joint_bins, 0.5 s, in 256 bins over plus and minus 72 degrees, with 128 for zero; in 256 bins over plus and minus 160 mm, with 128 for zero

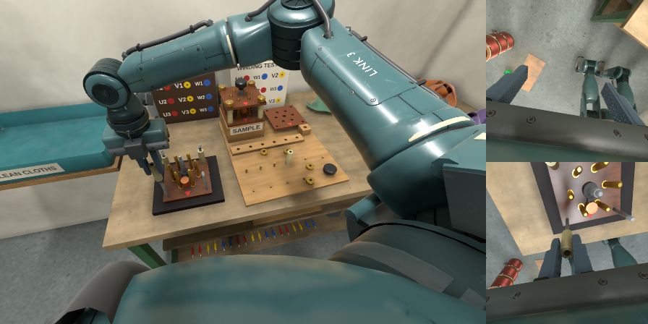R joints 103 12 -108 85 105 -76 86, 473 -11 151, 0 0 -100, -29 -96 0, 17. L joints 0 115 17 117 120 -93 32, 332 365 313, 0 0 -100, 0 -100 0, 110. Torso joints 387. Base. Head -30 48. Camera 98 -39 513, 58 -34 -74, -50 -87 0

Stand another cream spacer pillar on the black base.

120 126 121 126 122 138 129 0 128 128 128 128 128 128 128 255 127 128 128 128 128 128
